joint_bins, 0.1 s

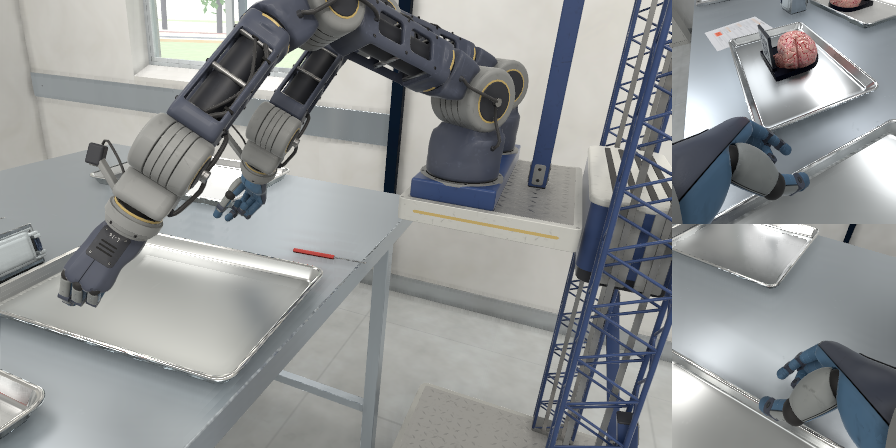R joints -48 66 29 69 114 -64 24, 592 392 82, 54 44 -72, 8 -87 -48, 16, tips 12 19 104, 13 60 105, 5 36 62, -8 34 56. L joints 54 62 -25 71 70 36 -4, 547 740 111, 59 -27 -77, 6 -93 36, 16, tips 13 -19 105, 13 -60 105, 5 -37 62, -9 -34 56. Torso joints 671. Camera 38 1111 436, 37 -84 -38, -91 -42 4

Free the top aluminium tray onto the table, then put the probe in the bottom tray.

129 126 128 131 128 129 129 50 128 128 128 128 128 128 128 128 128 128 128 128 128 126 127 129 127 129 129 53 128 128 128 128 128 128 128 128 128 128 128 128 128
